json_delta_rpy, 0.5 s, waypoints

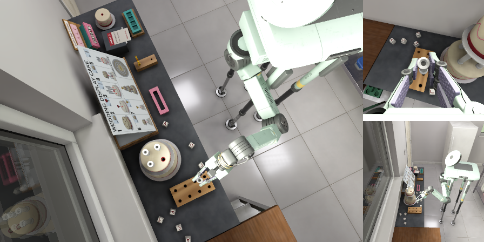R 543 485 221, 64 30 -70, 43 -90 0, 21. Base. Camera 610 451 1287, -5 -21 -98, -97 25 0

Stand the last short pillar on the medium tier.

{"arm": {"position": {"x": 110.2, "y": -104.7, "z": 124.9}, "rotation": {"roll": 0.4, "pitch": -0.1, "yaw": -0.1}, "grip": 0.10}, "base": {"forward": 0.1, "left": -0.1, "turn_left": 0.0}}
